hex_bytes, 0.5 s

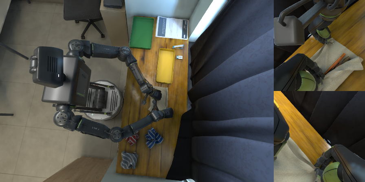R 247 1146 59, 11 99 3, 96 -12 24, 0, tips 16 44 122, 21 57 125, 4 53 124, -13 51 122, -28 54 109. L 148 1132 163, -3 100 -2, -96 -3 27, 0, tips 15 -47 121, 21 -55 125, 4 -54 125, -13 -50 122, -28 -52 109. Base. Camera 1922, 0 98 20, 100 0 0

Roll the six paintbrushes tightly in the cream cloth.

800800800800800800FFF80080080080080080080080080080080080080080080080183A7ED7517FE7FADA47E196586A80973682E7F67648248007727FF7FE77A7FF800800800
